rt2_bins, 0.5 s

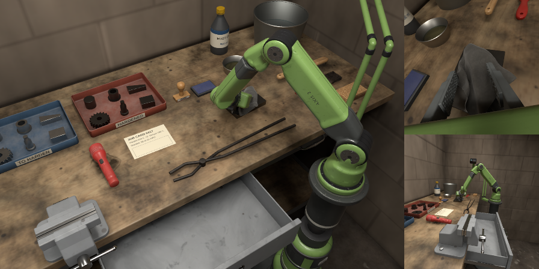R 335 -300 941, -19 -79 -58, -97 24 0, 55. Camera 240 698 1772, 17 -67 -72, -97 -24 0

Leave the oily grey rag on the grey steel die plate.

0 135 139 169 127 130 132 127
